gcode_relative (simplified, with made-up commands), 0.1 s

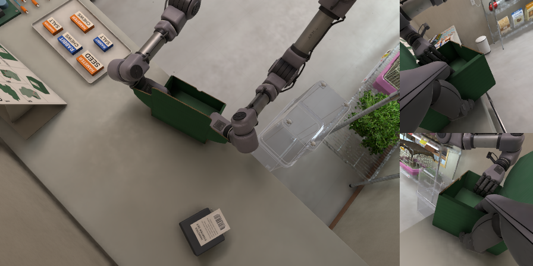R 562 -70 875, -25 7 -97, -18 98 11, 3, tips 17 41 121, 21 59 125, 5 59 125, -12 60 120, -31 62 109. L 513 160 868, -14 -10 -99, 0 99 -11, 3, tips 17 -39 122, 21 -59 125, 5 -56 124, -11 -53 121, -30 -59 109. Base. Camera 938 244 1961, -31 -9 -95, -63 77 13

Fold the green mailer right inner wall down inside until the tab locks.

T1 G91 G1 X1.2 Y-3.6 Z1.7 A-0.3 B-0.7 C-0.5 S0.5
T1 M100 (thumb) -0.1 -0.9 1.0
T1 M100 (index) 0.0 1.7 0.2
T2 G91 G1 X4.1 Y-3.2 Z0.7 A-0.1 B-0.2 C0.1 S0.0
T2 M100 (thumb) -0.1 1.0 0.0
T2 M100 (index) 0.0 -1.0 0.0
